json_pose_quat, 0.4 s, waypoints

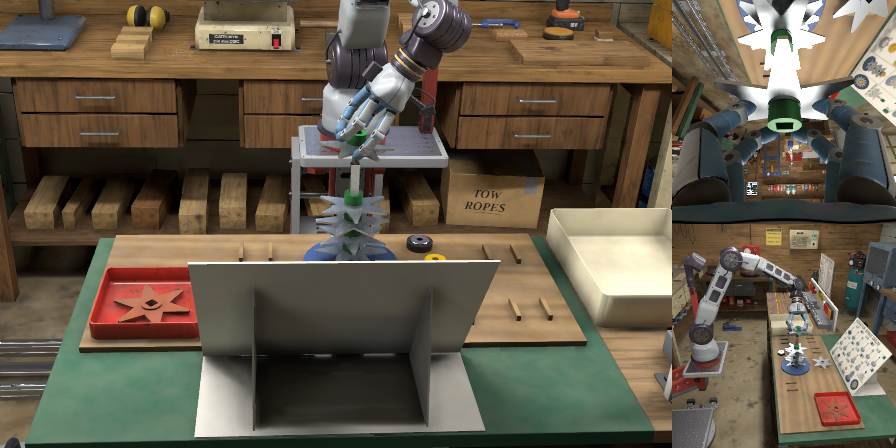R 810 -59 274, 1 -58 -81, 100 1 1, 60, tips 18 -37 147, 18 38 147, -18 15 142, -18 -15 142. Base. Camera 2215 -193 844, -88 7 -47, 7 100 3
{"arm": {"position": [0.810, -0.059, 0.274], "rotation": [0.219, 0.670, 0.676, -0.214], "gripper": 0.060, "thumb": [0.018, -0.037, 0.147], "index": [0.018, 0.038, 0.147], "middle": [-0.018, 0.015, 0.142], "ring": [-0.018, -0.015, 0.142]}, "base": [0.000, 0.000, 0.000]}

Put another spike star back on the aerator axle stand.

{"arm": {"position": [0.809, -0.057, 0.239], "rotation": [0.219, 0.671, 0.676, -0.213], "gripper": 0.046, "thumb": [0.018, -0.020, 0.143], "index": [0.018, 0.014, 0.142]}}
